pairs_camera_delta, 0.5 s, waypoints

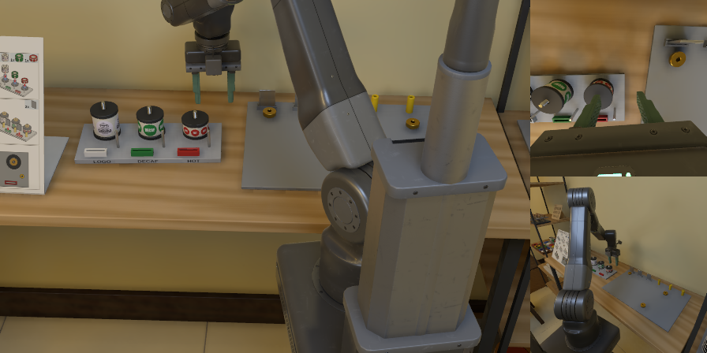R -107 -169 1623, -1 78 62, 100 -5 8, 57. Base. Camera 975, 1 -78 -62

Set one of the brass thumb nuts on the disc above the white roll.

position x=+109 y=-22 z=+45 rotation rx=-0.2 ry=-7.5 rz=-6.3 grip=-11 | base forward=+0 left=+0 turn_left=+0.0
